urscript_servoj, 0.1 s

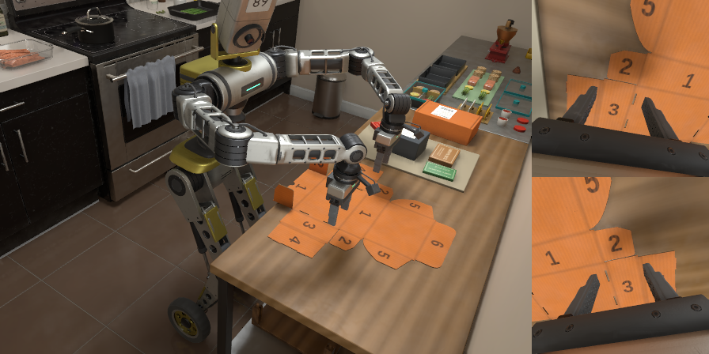R joints 96 32 -98 80 -82 85 -133, 519 -153 942, -1 5 -100, 1 -100 -5, 69. L joints 99 34 -102 82 -79 82 -133, 515 167 943, -1 -5 -100, 1 -100 5, 70. Torso joints 389. Base. Camera 844 -1085 1684, -43 71 -56, 83 56 7
servoj([1.6727, 0.5536, -1.7077, 1.3893, -1.4255, 1.4762, -2.3289]) # right
rq_move(96) # right
servoj([1.7287, 0.5933, -1.7883, 1.4284, -1.3791, 1.4304, -2.3215]) # left
rq_move(92) # left
set_torso([0.389])
set_base([0.000, 0.000, 0.0000])

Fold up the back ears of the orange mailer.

servoj([1.6317, 0.5124, -1.7151, 1.2844, -1.4472, 1.4441, -2.3917]) # right
servoj([1.6824, 0.5520, -1.7933, 1.3202, -1.3979, 1.4004, -2.3858]) # left
set_base([0.000, 0.000, -0.0001])
